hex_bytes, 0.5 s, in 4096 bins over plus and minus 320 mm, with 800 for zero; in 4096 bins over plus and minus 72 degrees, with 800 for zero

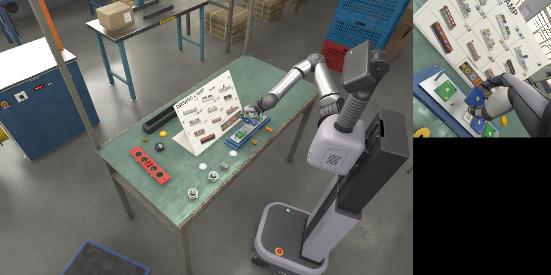R 229 1001 1054, 0 100 0, -74 0 67, 34, tips 12 16 104, 20 63 105, 6 63 105, -8 36 47. Base. Camera 1915, 1 74 68, 100 -1 0

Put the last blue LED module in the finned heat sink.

8007FF8EF7F17FD7F4C25800800800800800800800800800800800800800800800
